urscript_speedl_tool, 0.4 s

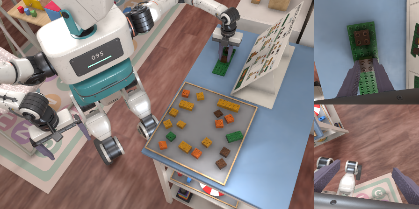R -406 839 415, 0 100 0, -86 0 -50, 128. L 226 1044 965, 0 100 0, 90 0 -44, 30. Camera 1829, -9 82 56, 99 11 0

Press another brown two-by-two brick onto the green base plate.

speedl(in_tool([0.000, 0.000, 0.000, 0.00, 0.00, 0.00]), a=5) # right
rq_move(0) # right
speedl(in_tool([0.000, 0.000, -0.007, -0.01, 0.01, 0.00]), a=5) # left
rq_move(166) # left
